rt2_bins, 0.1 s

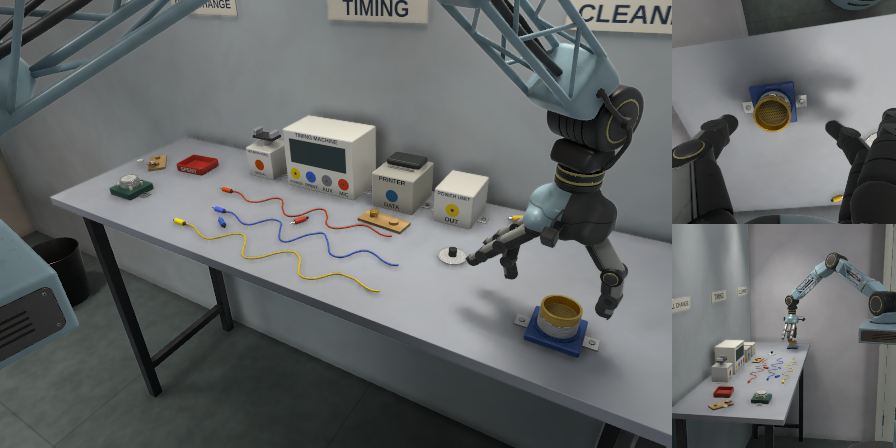R 737 -451 91, 1 0 -100, 1 100 0, 121, tips 0 -76 176, 30 124 157, 0 69 178, -30 125 157. Camera 83 -614 578, 62 59 -52, 67 -74 -5

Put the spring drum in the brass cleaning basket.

0 131 140 128 128 128 128 78 128 129 128 128 128 128 128 125 128 128 128 128
